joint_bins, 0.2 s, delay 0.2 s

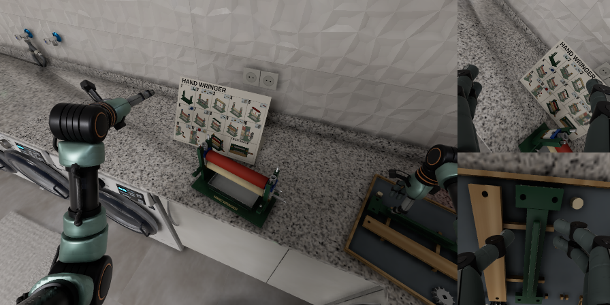R joints 22 44 64 40 -92 13, 483 -573 94, 0 0 -100, 86 -51 0, 48, tips 0 -33 145, 12 32 147, -12 32 147. L joints 22 11 122 4 -83 126, 634 286 384, 87 7 -49, 30 -87 40, 126, tips 0 75 145, 12 -74 147, -12 -74 147. Torso joints 898. Base. Head 0 49. Camera 134 -1 757, 66 0 -75, 0 -100 0

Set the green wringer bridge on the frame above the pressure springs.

127 128 130 128 127 129 97 128 128 128 128 128 128 128 128 128 128 130 128 130 128 129 255 128 128 128 128 128 128 128 128 128 128 134 121 118 128 128
